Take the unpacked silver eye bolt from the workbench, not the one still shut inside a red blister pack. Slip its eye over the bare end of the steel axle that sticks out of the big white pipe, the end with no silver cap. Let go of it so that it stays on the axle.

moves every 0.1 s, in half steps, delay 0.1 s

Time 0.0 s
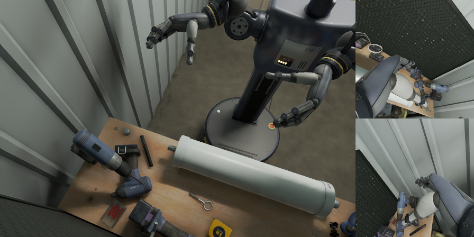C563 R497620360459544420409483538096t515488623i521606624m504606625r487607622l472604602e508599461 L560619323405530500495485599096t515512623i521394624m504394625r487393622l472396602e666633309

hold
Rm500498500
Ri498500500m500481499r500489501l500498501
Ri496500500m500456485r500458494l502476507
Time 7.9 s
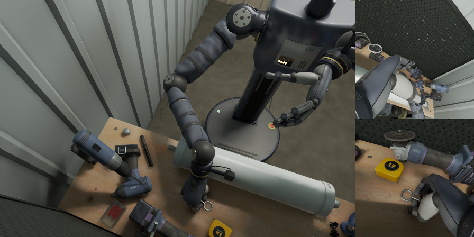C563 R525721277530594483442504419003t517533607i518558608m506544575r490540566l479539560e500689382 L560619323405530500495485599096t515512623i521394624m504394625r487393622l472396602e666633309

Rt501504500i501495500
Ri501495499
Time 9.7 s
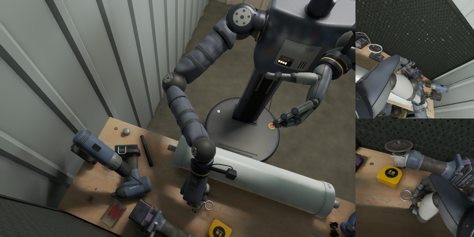C563 R524714277530594483442504419000t518536606i519552608m507544567r490541559l479540554e500686381 L560619323405530500495485599096t515512623i521394624m504394625r487393622l472396602e666633309

hold
R500484500
R500468502502502498500
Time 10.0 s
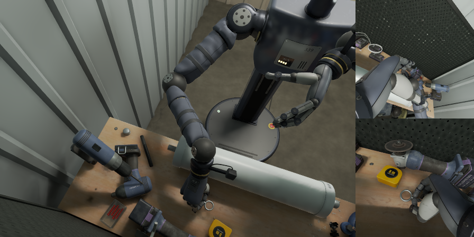C563 R524714277530594483442504419000t518536606i519552608m507544567r490541559l478540553e500686381 L560619323405530500495485599096t515512623i521394624m504394625r487393622l472396602e666633309

R494454509503506492500
R489448516507512485500
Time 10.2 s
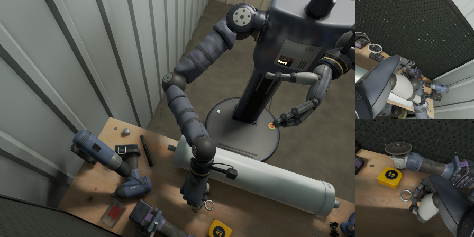C563 R524710277530594483441504419000t518536606i519552608m507544567r490541559l478540553e499684380 L560619323405530500495485599096t515512623i521394624m504394625r487393622l472396602e666633309

R484454524510518479500
R483462528510522475500
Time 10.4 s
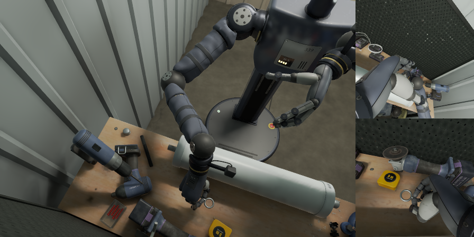C563 R523705278535592484438509422000t518536606i519552608m507544567r490541559l478540553e498682380 L560619323405530500495485599096t515512623i521394624m504394625r487393622l472396602e666633309

R483466530511524473500
R481466529511524473500
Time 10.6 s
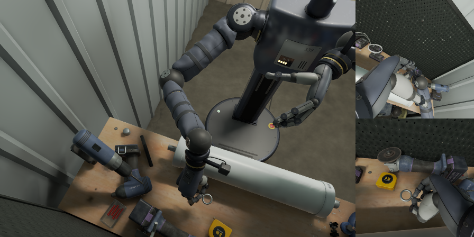C563 R521699282544589484432521430000t518536606i519552608m507544567r490541559l478540553e496680381 L560619323405530500495485599096t515512623i521394624m504394625r487393622l472396602e666633309

R483466530510522475500e492496509
R483466532512522474500
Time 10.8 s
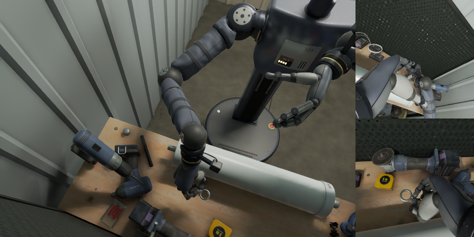C563 R520696285549585483429528435000t518536606i519552608m507544567r490541559l478540553e495679382 L560619323405530500495485599096t515512623i521394624m504394625r487393622l472396602e666633309

R483468532512524474500
R483468532510524475500
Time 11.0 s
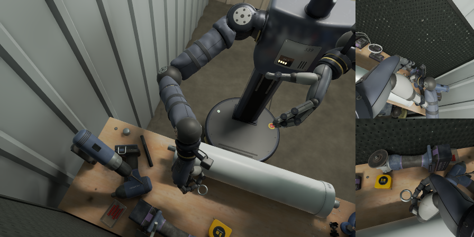C563 R518692289558580482427541445000t518536606i519552608m507544567r490541559l478540553e494679384 L560619323405530500495485599096t515512623i521394624m504394625r487393622l472396602e666633309

R482470534511522473500
R480472537511522473500
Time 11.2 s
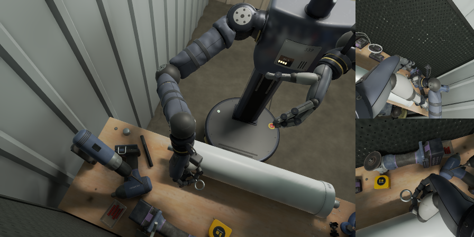C563 R516688292563575479426550454000t518536606i519552608m507544567r490541559l478540553e493678385 L560619323405530500495485599096t515512623i521394624m504394625r487393622l472396602e666633309

R477476543508524475500
R476480549506524475500
